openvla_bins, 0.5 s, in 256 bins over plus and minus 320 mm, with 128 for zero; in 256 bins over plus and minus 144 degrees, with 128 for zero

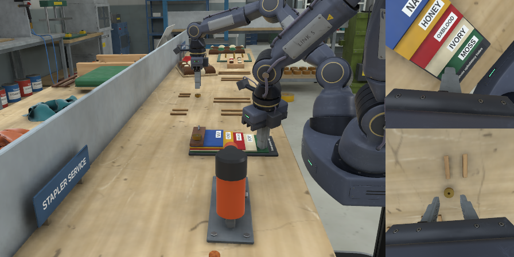R 22 -188 1508, 2 94 33, 9 -33 94, 42. L 186 40 947, 4 82 57, 87 -31 39, 0. Base. Camera 388, -2 -94 -34

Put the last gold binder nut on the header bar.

128 130 128 128 128 128 98 128 128 128 128 128 128 1 128 128 128
